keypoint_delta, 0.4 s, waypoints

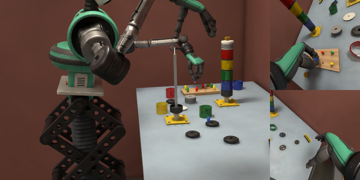R 187 154 1205, 0 100 0, 99 0 13, 96, tips 15 -12 123, 21 106 124, 4 106 125, -13 107 122, -28 104 102. L 308 492 1964, 0 100 1, -61 -1 79, 5, tips 15 -35 124, 23 -52 125, 6 -57 125, -10 -40 61, -21 -39 55. Base. Camera 580, -1 27 96, 100 6 0

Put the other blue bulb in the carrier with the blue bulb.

R500500500t500500500i500500500r500500500 L502412437503500496496500502t500492498i500503499m500505498r500498497l500498497
